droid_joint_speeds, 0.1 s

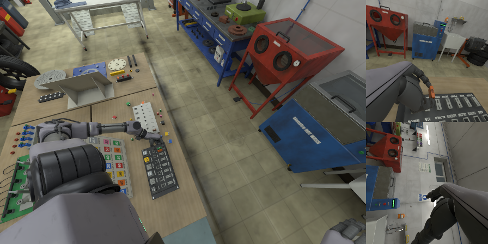R joints -11 52 135 154 46 -163, 509 -375 1269, 72 -62 -30, 67 53 52, 96, tips 15 -12 123, 26 105 124, 5 106 125, -16 106 122, -40 102 103. L joints -41 56 106 112 -34 -25, 230 339 960, -20 -68 -71, -98 17 11, 13, tips 13 -27 125, 22 -66 126, 5 -44 67, -12 -42 59, -27 -39 54. Torso joints 667. Base. Camera 201 51 1763, 31 38 -87, 78 -63 0

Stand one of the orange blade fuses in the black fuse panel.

[0.00, 0.00, 0.00, 0.00, 0.00, 0.00, 0.00, 0.000, 0.000, 0.000, 0.000, 0.000, 0.000, 0.000, 0.000, 0.000, 0.000, 0.000, 0.000, 0.000, 0.000, 0.000, 0.20, -0.35, -0.27, -0.23, -0.27, -0.10, 1.00, 0.000, -0.015, -0.005, 0.000, 0.015, -0.005, 0.000, 0.000, -0.011, 0.000, -0.005, -0.019, 0.000, 0.000, 0.000, 0.000, 0.000, 0.000, 0.00]
